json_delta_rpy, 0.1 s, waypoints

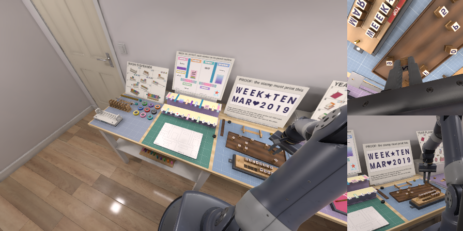R 495 -233 80, 1 0 -100, 60 80 0, 14. Base. Camera 17 181 686, 65 24 -72, 35 -94 0

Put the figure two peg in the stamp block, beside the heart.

{"arm": {"position": {"x": -51.9, "y": 34.9, "z": -0.4}, "rotation": {"roll": 0.4, "pitch": 0.3, "yaw": -25.0}, "grip": 0.00}, "base": {"forward": -0.1, "left": 0.2, "turn_left": 0.0}}
